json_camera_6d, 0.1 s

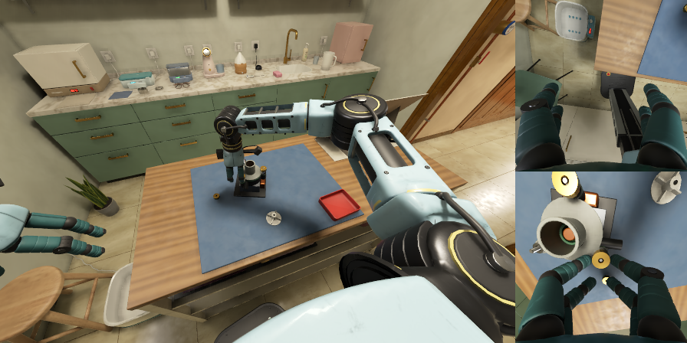R -77 15 629, 0 68 73, 9 73 -68, 23, tips 19 -20 131, 19 20 132, -19 16 131, -19 -15 131. L -329 139 266, 0 69 73, 88 -34 33, 112, tips 19 66 131, 19 -66 131, -19 -66 131, -19 66 131. Base. Head -28 47. Camera 585, 0 -69 -73
{"right": {"position": [-0.077, 0.015, 0.629], "rotation": [0.996, -0.065, 0.062, 0.090, 0.726, -0.682], "gripper": 0.023, "thumb": [0.019, -0.020, 0.131], "index": [0.019, 0.020, 0.132], "middle": [-0.019, 0.016, 0.131], "ring": [-0.019, -0.015, 0.131]}, "left": {"position": [-0.329, 0.139, 0.266], "rotation": [-0.475, -0.639, 0.605, 0.880, -0.345, 0.327], "gripper": 0.112, "thumb": [0.019, 0.066, 0.131], "index": [0.019, -0.066, 0.131], "middle": [-0.019, -0.066, 0.131], "ring": [-0.019, 0.066, 0.131]}, "base": [0.000, 0.000, 0.000], "head": [-0.494, 0.812]}

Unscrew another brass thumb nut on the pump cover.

{"right": {"position": [-0.075, 0.021, 0.624], "rotation": [0.864, -0.363, 0.350, 0.504, 0.631, -0.590], "gripper": 0.005, "thumb": [0.019, -0.007, 0.126], "index": [0.019, 0.001, 0.124], "middle": [-0.019, 0.002, 0.124], "ring": [-0.019, -0.001, 0.124]}, "left": {"position": [-0.329, 0.139, 0.266], "rotation": [-0.475, -0.639, 0.605, 0.880, -0.345, 0.327], "gripper": 0.112, "thumb": [0.019, 0.066, 0.131], "index": [0.019, -0.066, 0.131], "middle": [-0.019, -0.066, 0.131], "ring": [-0.019, 0.066, 0.131]}, "base": [0.000, 0.000, 0.000], "head": [-0.491, 0.812]}
